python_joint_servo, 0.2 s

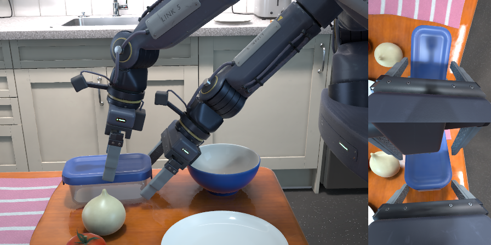R joints -65 86 -50 92 -47 -8 99, 573 70 33, 68 6 -73, 9 -100 0, 110. L joints -15 62 -4 69 -31 42 38, 642 77 76, 26 2 -96, 9 -100 0, 110. Torso joints 493. Camera 509 849 433, -1 -94 -34, -100 2 -1
right.servo_j([-1.137, 1.507, -0.874, 1.602, -0.818, -0.137, 1.725])
right.gripper.move(0.110)
left.servo_j([-0.266, 1.086, -0.068, 1.201, -0.540, 0.742, 0.663])
left.gripper.move(0.110)
torso.move(0.493)

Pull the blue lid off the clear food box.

right.servo_j([-1.101, 1.534, -0.863, 1.552, -0.815, -0.127, 1.720])
right.gripper.move(0.104)
left.servo_j([-0.257, 1.113, -0.070, 1.184, -0.540, 0.728, 0.660])
left.gripper.move(0.070)
